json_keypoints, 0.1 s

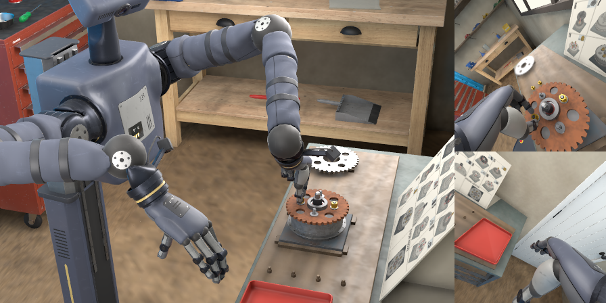R 469 -396 1105, 0 0 -100, 100 0 0, 96, tips 15 -12 123, 21 106 124, 4 106 125, -13 107 122, -28 104 102. L 508 74 973, 0 0 -100, 11 -99 0, 5, tips 15 -33 124, 16 -60 125, 7 -45 63, -10 -42 56, -22 -42 51. Base. Camera 939 -1207 1826, -38 79 -48, 91 42 -4
{"right": {"points": [468.7, -396.6, 1225.4, 410.6, -396.5, 1105.4, 526.6, -396.4, 1105.3], "thumb": [14.9, -12.0, 123.1], "index": [21.1, 105.6, 124.2], "middle": [3.9, 106.3, 125.3], "ring": [-12.6, 106.7, 121.6], "little": [-28.2, 104.4, 102.2]}, "left": {"points": [507.7, 74.1, 1092.9, 509.0, 62.1, 972.9, 506.2, 86.8, 972.9], "thumb": [14.7, -32.8, 124.1], "index": [15.8, -60.4, 125.3], "middle": [6.7, -45.0, 63.1], "ring": [-9.9, -41.8, 56.0], "little": [-22.0, -42.0, 50.5]}, "base": [0.0, 0.0, 0.000]}

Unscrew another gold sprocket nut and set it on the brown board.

{"right": {"points": [468.4, -396.4, 1225.6, 410.3, -396.2, 1105.6, 526.3, -396.2, 1105.5]}, "left": {"points": [506.9, 73.8, 1092.7, 502.4, 60.3, 972.7, 511.3, 88.2, 972.7], "thumb": [14.7, -30.2, 124.1], "index": [14.8, -63.6, 125.3], "middle": [6.7, -45.0, 65.1], "ring": [-9.9, -40.8, 58.0], "little": [-22.0, -41.0, 51.5]}, "base": [0.0, -0.1, 0.000]}
